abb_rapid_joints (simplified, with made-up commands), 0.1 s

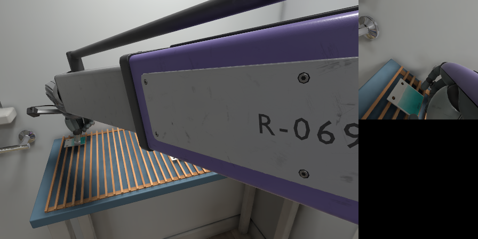R joints -24 77 270 -21 -45 36, 827 317 22, 0 0 -100, 100 -1 0, 25, tips 16 18 107, 16 79 105, 7 36 87, -9 32 78, -18 33 70. Torso joints 692. Base. Camera 147 208 396, 84 -29 -45, -33 -94 -1
MoveAbsJ [-24.4,77.0,269.6,-21.1,-44.6,36.1], v10, fine, tool0;
g_MoveTo 24.8;
Set_thumb [15.9,17.8,106.5];
Set_index [16.3,78.7,105.2];
Set_middle [6.7,36.4,86.6];
Set_ring [-8.6,31.7,78.3];
Set_little [-18.4,32.6,70.4];
Set_torso [692.3];
Set_base [0.0,0.0,0.0];

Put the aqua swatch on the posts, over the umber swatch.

MoveAbsJ [-24.2,76.2,275.1,-21.3,-43.8,36.3], v300, fine, tool0;
g_MoveTo 25.0;
Set_thumb [15.8,17.8,106.7];
Set_index [15.8,78.2,105.3];
Set_middle [6.7,36.5,86.8];
Set_ring [-8.6,31.7,78.0];
Set_little [-18.1,32.9,70.9];
Set_base [-0.2,0.0,0.0];
